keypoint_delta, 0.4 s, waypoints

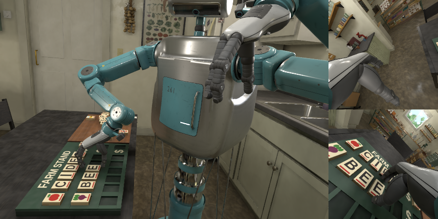R -233 431 704, 0 100 0, -99 0 -13, 57, tips 15 10 125, 21 82 125, 4 82 126. L 118 51 344, 0 100 0, 73 0 68, 96, tips 15 12 123, 21 -106 124, 4 -106 125. Base. Camera 1234, 2 27 96, 100 -9 0

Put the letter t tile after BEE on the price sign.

R435471618504501502495501498t500499500i500502500m500502500 L500500500 B500500500
